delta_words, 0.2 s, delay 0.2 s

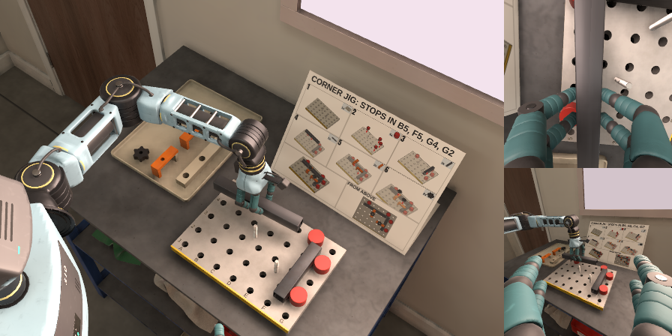R 13 872 278, 16 15 98, 99 2 -16, 112, tips 19 -66 131, 19 66 131, -19 66 131, -19 -66 131. L 19 1094 696, 10 99 -7, -52 -1 -85, 23, tips 18 20 130, 19 -19 130, -19 -19 131, -19 20 130. Base. Camera 1192, 0 81 59, 100 0 0

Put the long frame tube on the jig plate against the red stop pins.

R near 1 tipaway 0 L right 16 down 4 near 26 cw 6 tipright 1 close 15t500471486i500541472m500541472r500459474
